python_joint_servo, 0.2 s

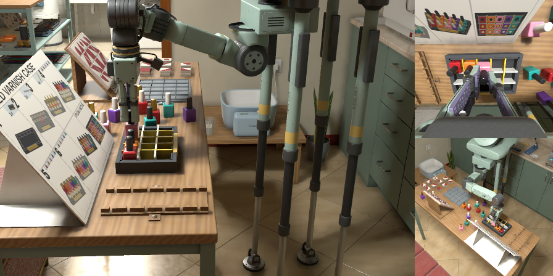R joints -6 112 -84 69 -71 103 -90, 654 405 115, -1 0 -100, -21 -98 0, 15. Torso joints 574. Base. Camera 737 1594 562, -21 -89 -40, -97 23 1
arm.servo_j([-0.106, 1.955, -1.472, 1.205, -1.232, 1.793, -1.564])
arm.gripper.move(0.015)
torso.move(0.574)
base.move(0.000, 0.000, 0.000)

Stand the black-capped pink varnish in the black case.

arm.servo_j([-0.094, 1.936, -1.479, 1.239, -1.241, 1.769, -1.552])
arm.gripper.move(0.007)
